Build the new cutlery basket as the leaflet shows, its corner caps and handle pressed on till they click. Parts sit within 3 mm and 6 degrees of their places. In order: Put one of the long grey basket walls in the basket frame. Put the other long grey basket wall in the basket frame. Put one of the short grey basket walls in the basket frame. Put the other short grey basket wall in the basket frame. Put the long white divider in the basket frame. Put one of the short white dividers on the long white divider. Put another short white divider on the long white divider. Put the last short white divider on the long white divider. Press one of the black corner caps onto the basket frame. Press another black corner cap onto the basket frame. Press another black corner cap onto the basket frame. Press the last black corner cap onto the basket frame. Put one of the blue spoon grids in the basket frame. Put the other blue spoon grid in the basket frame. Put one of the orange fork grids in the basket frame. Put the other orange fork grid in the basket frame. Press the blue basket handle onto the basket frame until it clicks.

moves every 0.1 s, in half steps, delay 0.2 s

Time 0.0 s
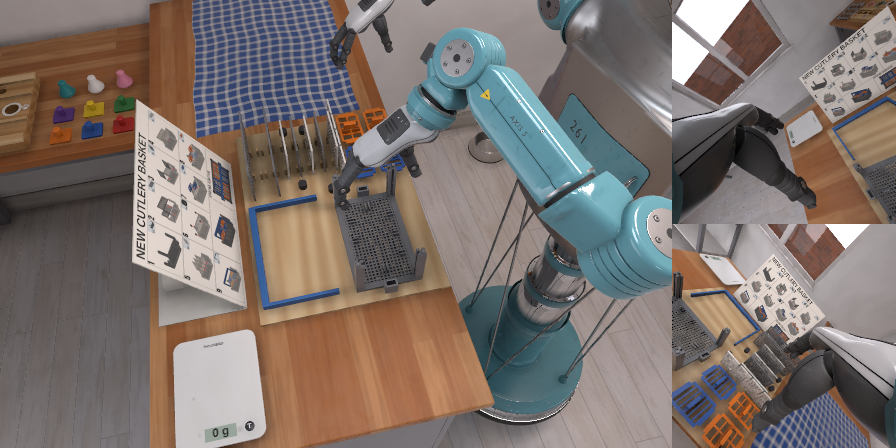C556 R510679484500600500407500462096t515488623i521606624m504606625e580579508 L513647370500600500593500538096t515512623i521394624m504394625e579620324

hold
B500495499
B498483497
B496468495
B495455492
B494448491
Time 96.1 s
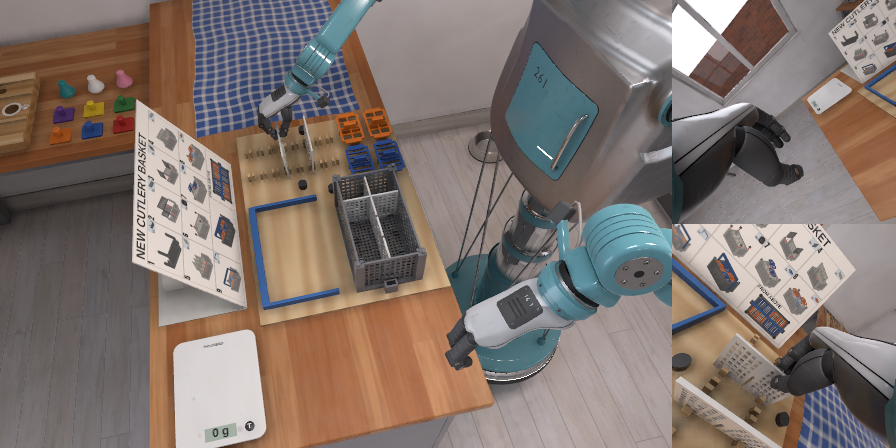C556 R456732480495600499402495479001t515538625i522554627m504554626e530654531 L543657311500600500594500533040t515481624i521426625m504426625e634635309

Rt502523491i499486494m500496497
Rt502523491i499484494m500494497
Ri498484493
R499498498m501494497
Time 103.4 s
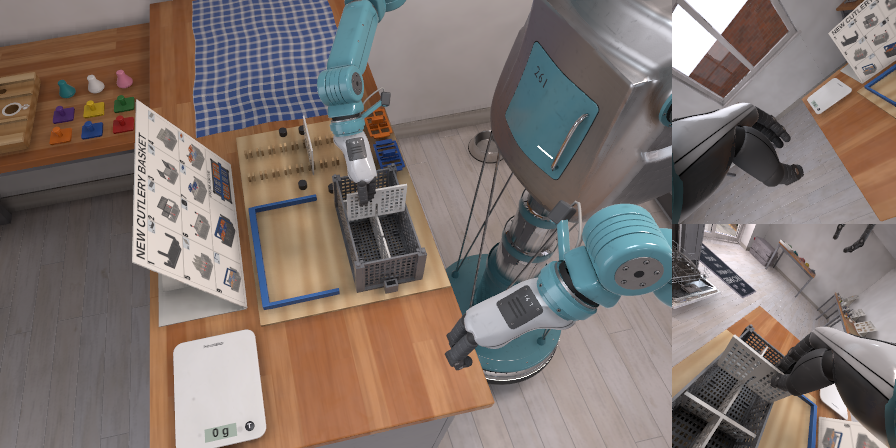C556 R508707411504600497518496402000t516540625i521553626m505553624e521649502 L543657312500600500594500533040t515481624i521426625m504426625e634634309

R500536500i496483492
R500528500e501508496
R500518500
R500512500i502487495
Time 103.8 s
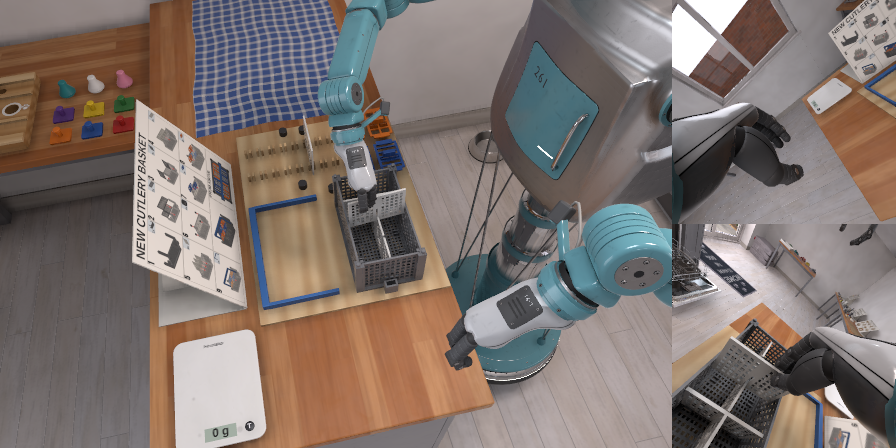C556 R508715411504600497518496402000t515540625i520553626m505554625e522652501 L543657312500600500594500533040t515481624i521426625m504426625e634634309

R500508500
hold
Ri498484493
R500500500
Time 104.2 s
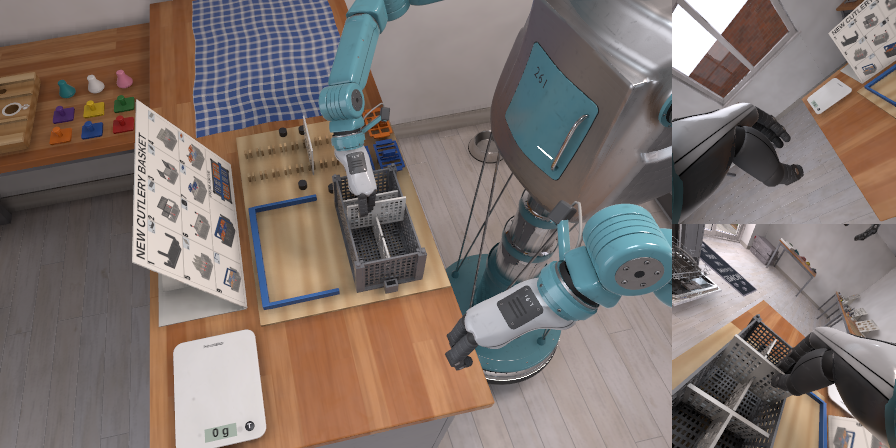C556 R508717411504600497518496402000t516540625i522553626m505554625e522653501 L543657312500600500594500533040t515481624i521426625m504426625e634635309

hold
Rt505523490i503485494
hold
hold
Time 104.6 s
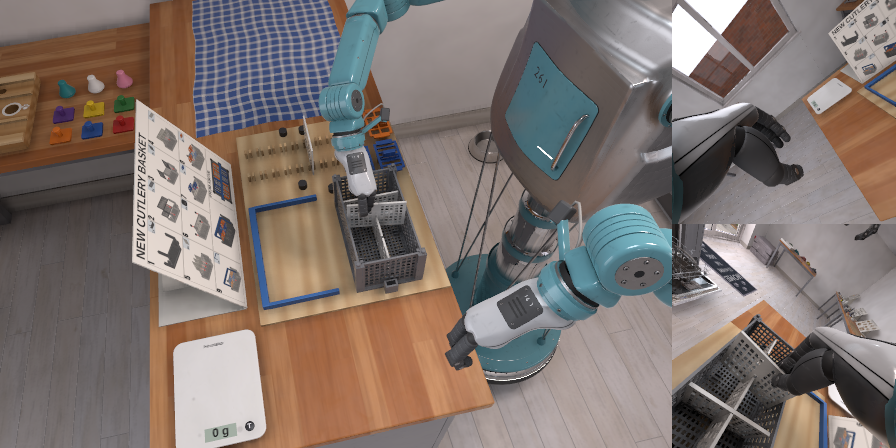C556 R508717411504600497518496402000t515540624i516554626m505553625e522653501 L543657312500600500594500533040t515481624i521426625m504426625e634635309

R500504500494492500500t503523490i498483493
R500508500489486499500
R501510502491488498500
R500510500i502484493
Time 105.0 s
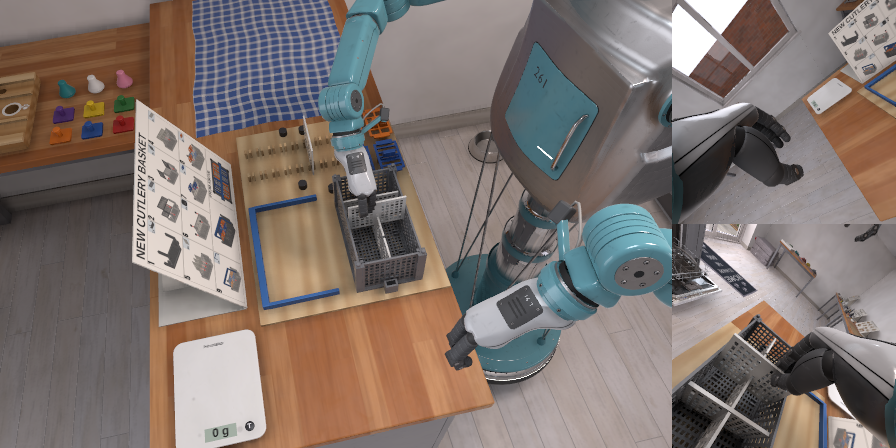C556 R508717411505600495521494402000t515541624i519554626m505554625e522655501 L543657311500600500594500533040t515481624i521426625m504426625e634635309

R498510501
R500510500
R502512499
R500500500
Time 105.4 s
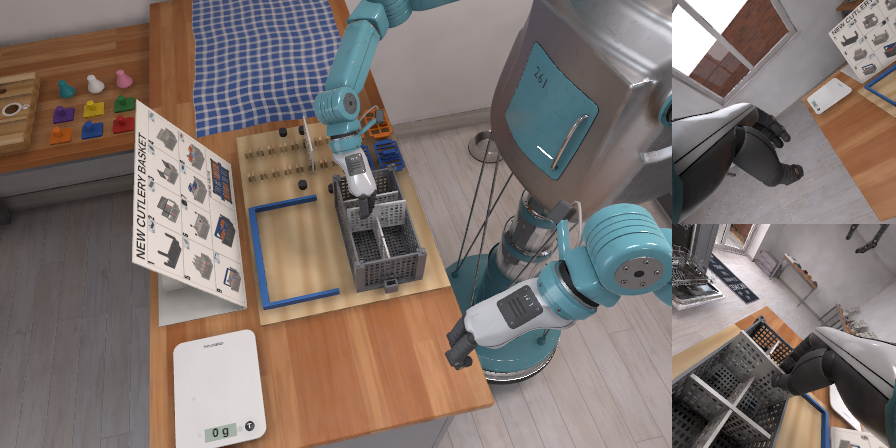C556 R508719411505600492525491404000t515541624i518554626m505554625e523657501 L543657312500600500594500533040t515481624i521426625m504426625e634635309

hold
hold
hold
hold
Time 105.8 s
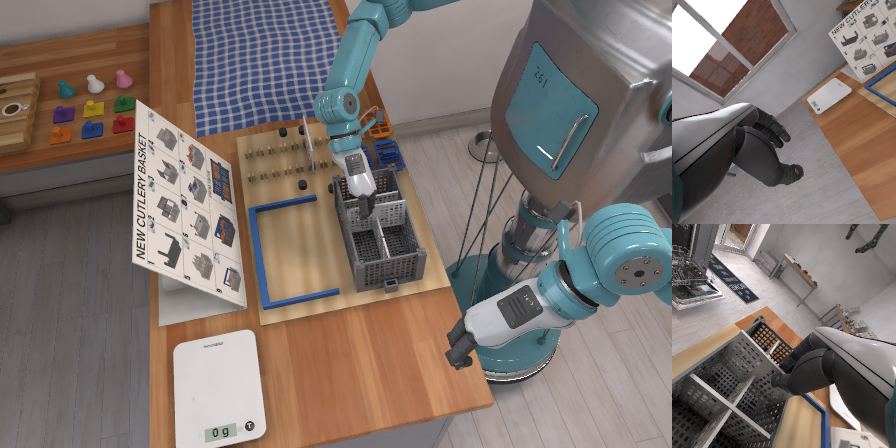C556 R508719411505600492525491404000t515541624i518554626m505554625e523657501 L543657311500600500594500533040t515481624i521426625m504426625e634635309

Rt503522490
R500498500
R500494500
R501490502
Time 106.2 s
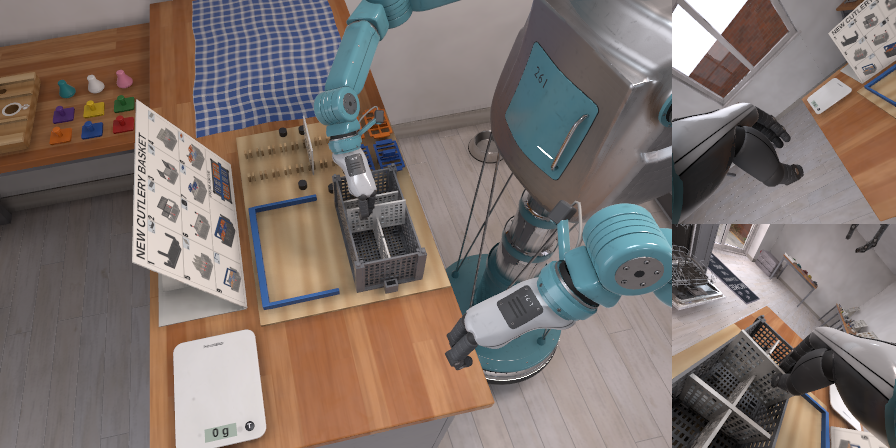C556 R508719411505600492525491404000t515541624i518554626m505554625e523657501 L543657312500600500594500533040t515481624i521426625m504426625e634635309

R500490500
R500492500t502522491i502483493
hold
hold
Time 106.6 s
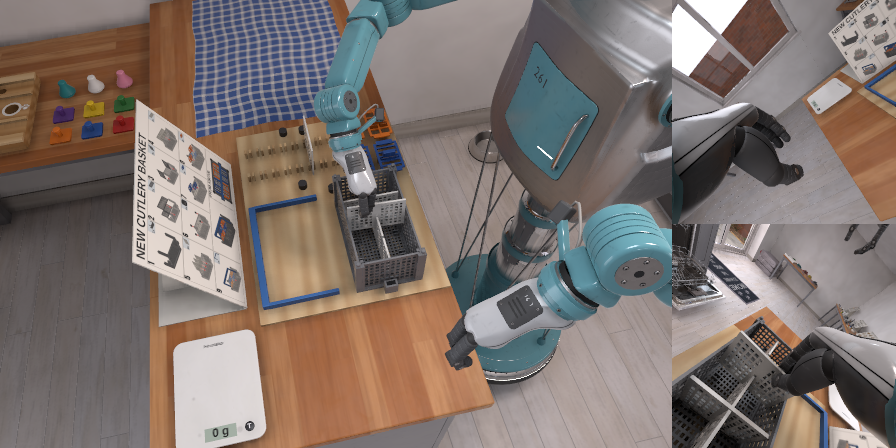C556 R508717411505600492525491404000t515541624i518554626m505554625e523656501 L543657312500600500594500533040t515481624i521426625m504426625e634635309

Ri498485494m500493497
hold
hold
R500502500498502501500
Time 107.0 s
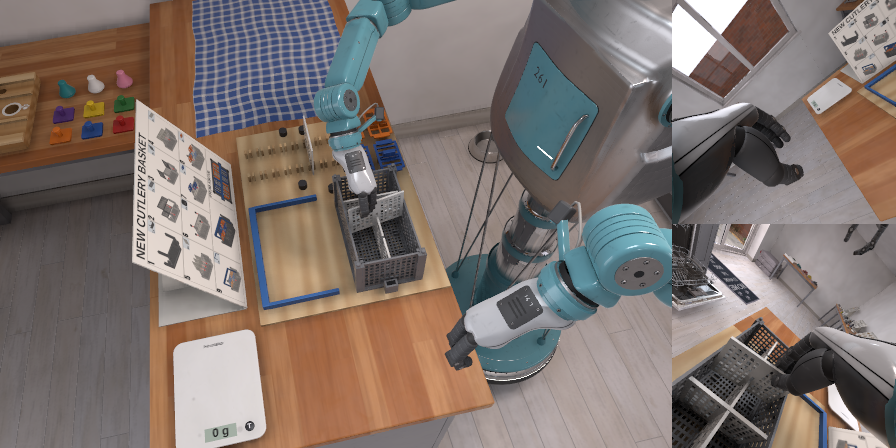C556 R508717411505600492525491404000t515540624i524552626m505555626e523656502 L543657312500600500594500533040t515481624i521426625m504426625e634635309

R502504501497512503500
R502506501497520503500
R502504501497520503500
R502506499496514501500
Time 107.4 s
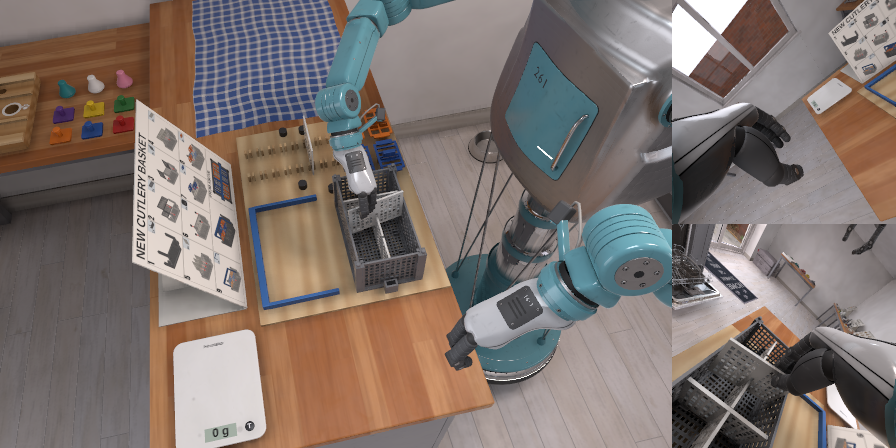C556 R509718411504599490519490402000t515540625i524552626m505555626e523656504 L543657311500600500594500533040t515481624i521426625m504426625e634635309

R500508500t503523490m500492495
R501510502
R501510502
R500500500
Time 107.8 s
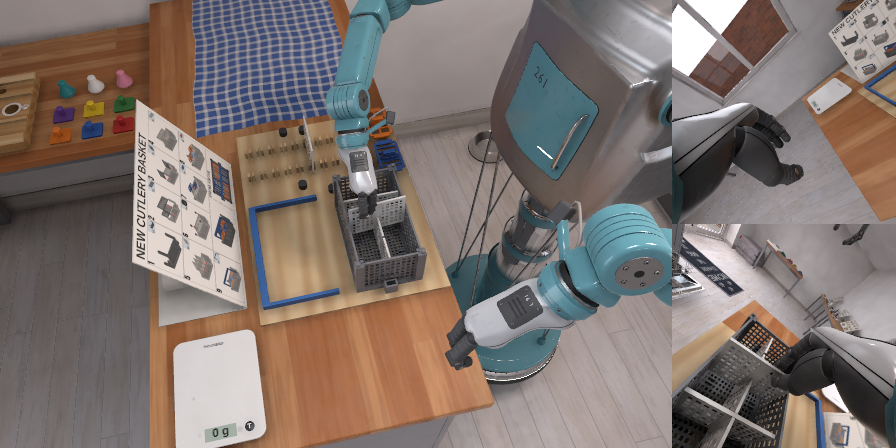C556 R509719411502599488511488401000t515540624i524552626m505555625e523656506 L543657312500600500594500533040t515481624i521426625m504426625e634635309

hold
hold
hold
hold
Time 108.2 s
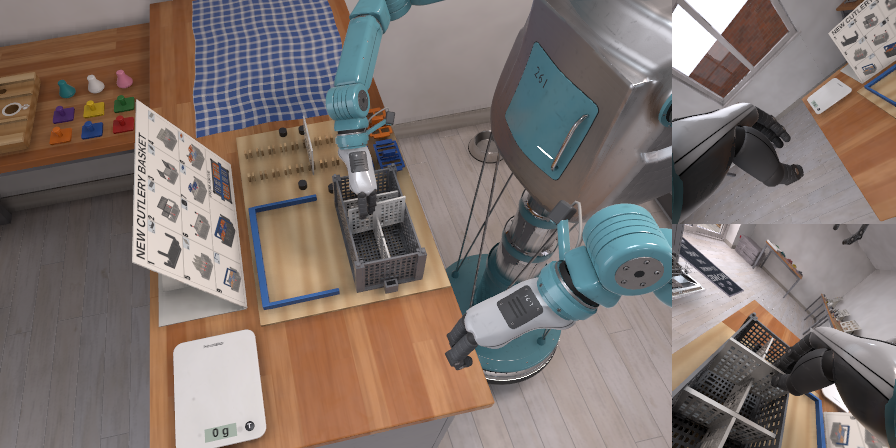C556 R509719411502599488511488401000t515540624i524552626m505555625e523656506 L543657312500600500594500533040t515481624i521426625m504426625e634635309

hold
R501494502
R501490502
R500490500t504522490
R499492498
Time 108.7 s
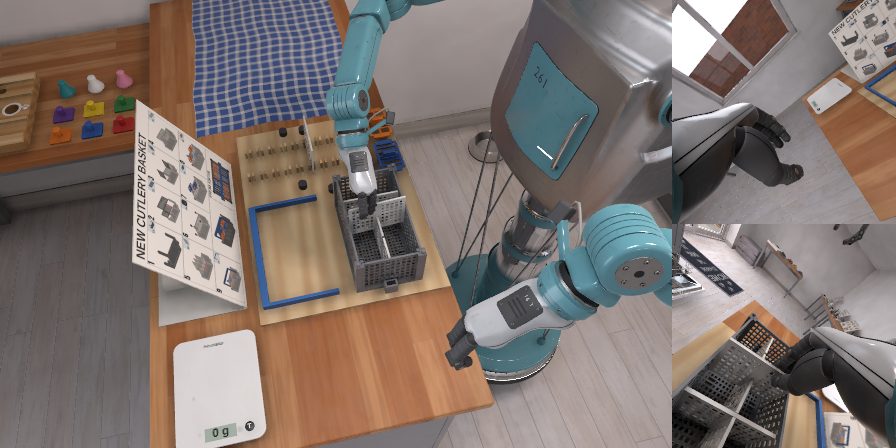C556 R509718411502599488512488401000t515540624i524552626m505555625e523656506 L543657311500600500594500533040t515481624i521426625m504426625e634635309

hold
hold
hold
R501502502502504501500
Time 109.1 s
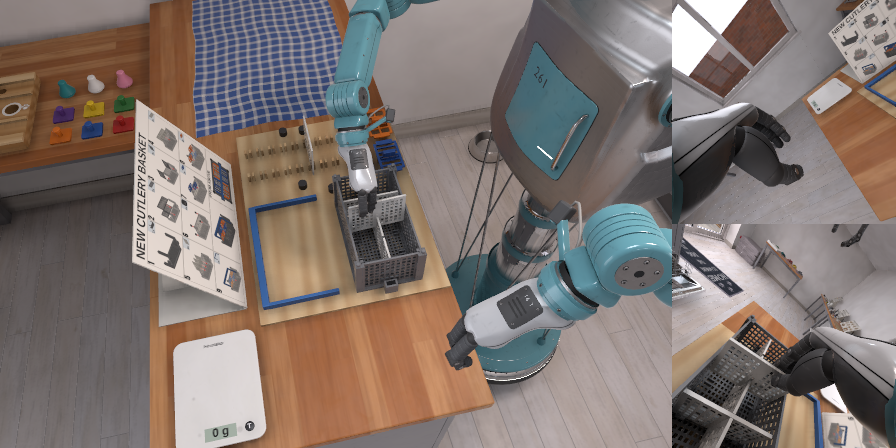C556 R509717411502599488512488401000t516540624i524552626m505555625e523655506 L543657311500600500594500533040t515481624i521426625m504426625e634635309

R500504500505510503500
R498506501503512503500
R498508501
R499510502500502500500t505523490i496485493
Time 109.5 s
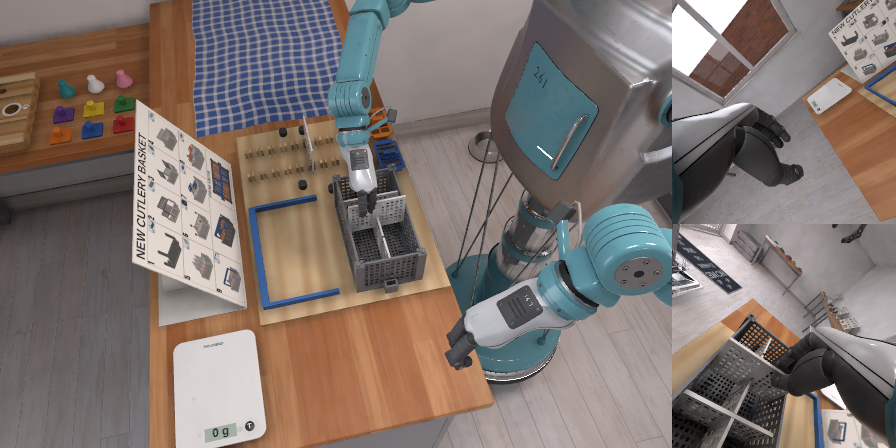C556 R509718411500600490507490401000t516540624i524552626m505555625e522654506 L543657312500600500594500533040t515481624i521426625m504426625e634635309

R500510500
R499510498
R500512500
R500512500
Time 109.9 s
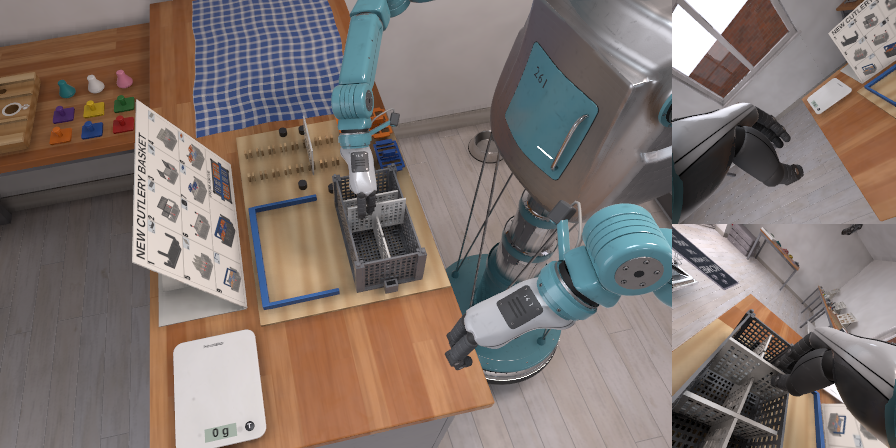C556 R508720411500600490505490401000t516540624i524552626m505555625e523655506 L543657312500600500594500533040t515481624i521426625m504426625e634635309

R500512500
R500510500
R500510500
R500510500
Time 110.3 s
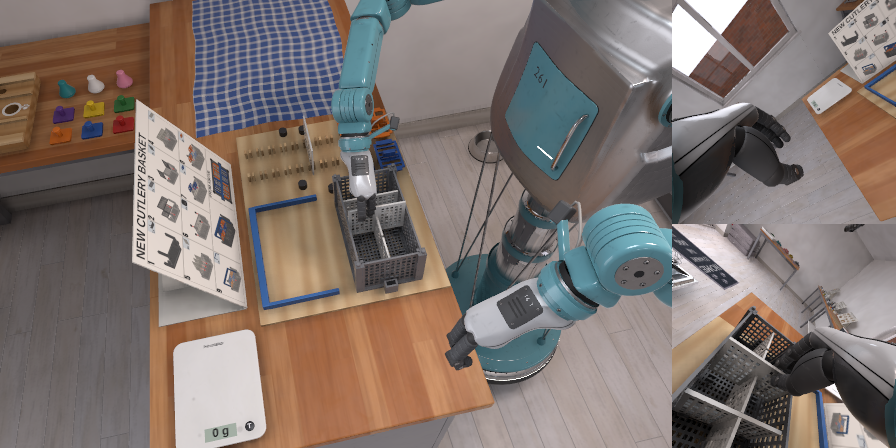C556 R508722411500600490505490401000t516540624i524552626m505555625e523656505 L543657312500600500594500533040t515481624i521426625m504426625e634635309

R500512500
R500512500
R500510500
R500508500
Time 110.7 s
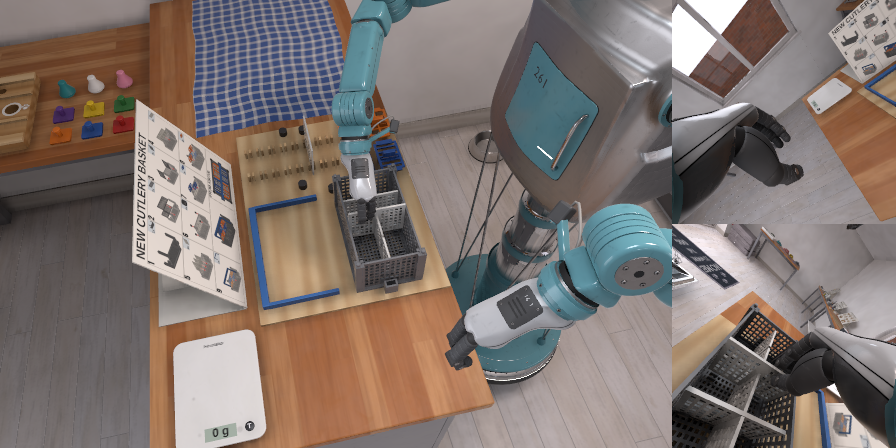C556 R508724411500600490505490401000t516540624i524552626m505555625e523658505 L543657312500600500594500533040t515481624i521426625m504426625e634635309

hold
hold
hold
R500502500
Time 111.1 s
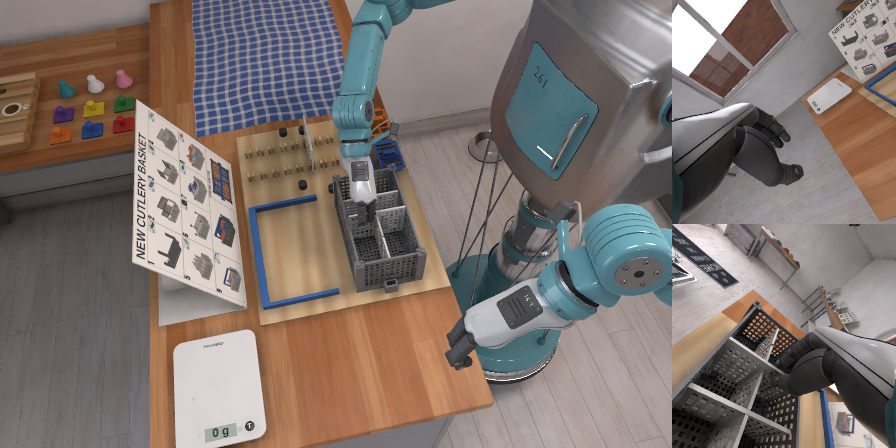C556 R508726411500600490505490401000t516540624i524552626m505555625e524658505 L543657312500600500594500533040t515481624i521426625m504426625e634635309

R500506500501498498500
R498508499
R498510499501498498500t505523491i495484493
R500510500
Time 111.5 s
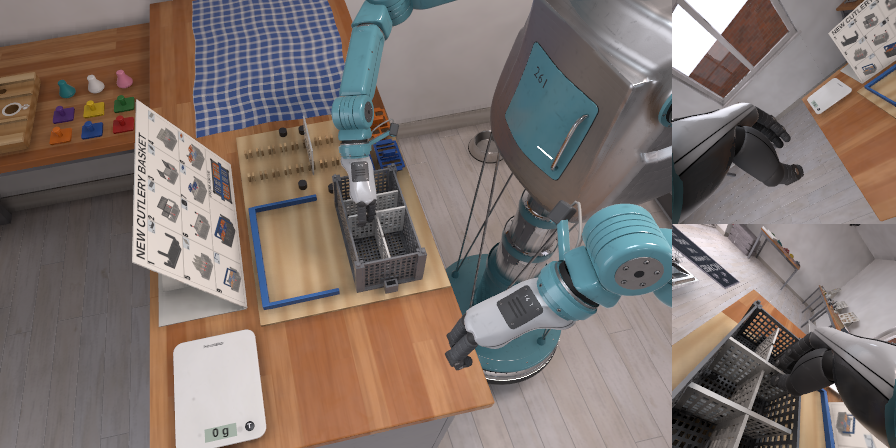C556 R508727411501600491506491401000t516540624i524552626m505555625e524659504 L543657312500600500594500533040t515481624i521426625m504426625e634635309

R500510500
R500510500
R500510500
R500508500
